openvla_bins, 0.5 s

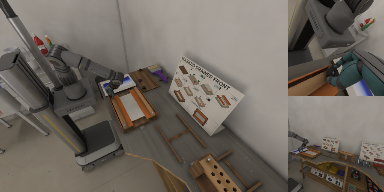R -235 -3 932, 5 70 71, -82 -38 43, 11, tips 12 23 104, 13 56 105, 5 37 56. Base. Camera 703, -5 -71 -71

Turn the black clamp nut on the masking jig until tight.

128 128 128 131 168 168 0 128 128 128 128 129 129 128 128 127 128 128 128
